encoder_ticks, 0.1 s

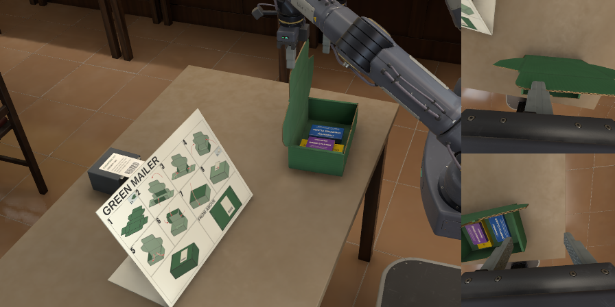R joints -16 33 -43 87 5 59 -16, 498 -352 249, 4 1 -100, -11 -99 -1, 82. L joints -22 62 35 45 -45 94 48, 553 -78 328, 1 0 -100, 1 -100 0, 0. Torso joints 570. Base. Camera 222 1169 1093, 30 -71 -64, -94 -33 -8
1861,2420,1555,3037,2102,2717,1862,82,1798,2750,2441,2564,1541,3112,2589,0,570,0,0,2048

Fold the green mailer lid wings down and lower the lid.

1862,2422,1556,3034,2103,2719,1861,82,1823,2712,2466,2684,1539,3070,2650,0,570,0,0,2048
